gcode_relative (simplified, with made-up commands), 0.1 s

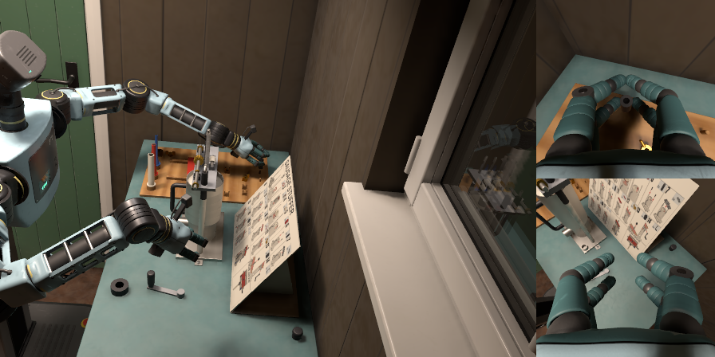R 533 -290 1080, 46 54 -71, 76 -64 0, 28, tips 19 -22 131, 19 22 131, -19 22 131, -19 -23 131. L 750 436 865, 82 22 -53, 26 -96 0, 0, tips 19 7 130, 19 -7 130, -19 -14 131, -19 16 131. Base. Camera 571 -1144 1870, 11 82 -57, 99 -4 13

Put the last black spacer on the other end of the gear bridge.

T1 G91 G1 X0.0 Y0.0 Z0.0 A0.0 B0.0 C0.0 S28.6
T2 G91 G1 X-0.1 Y-0.3 Z0.0 A0.0 B0.0 C0.0 S0.4
